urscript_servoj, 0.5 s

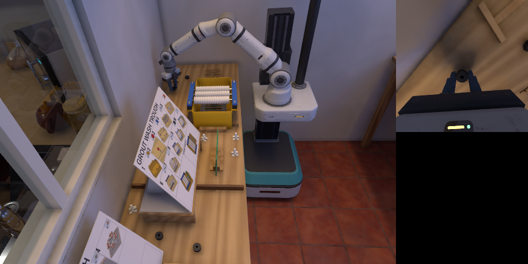R joints 96 41 81 0 58 -146, -9 -619 36, 0 1 -100, -77 64 1, 28. Torso joints 360. Base. Camera 1406 -283 964, -73 -11 -67, -8 99 -8
servoj([1.6791, 0.7176, 1.4196, -0.0061, 1.0109, -2.5532])
rq_move(191)
set_torso([0.360])
set_base([0.000, 0.000, 0.0000])

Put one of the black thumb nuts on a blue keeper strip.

servoj([1.6330, 0.5085, 1.4382, -0.0040, 1.2014, -2.6056])
rq_move(254)
set_base([0.000, 0.000, 0.0003])
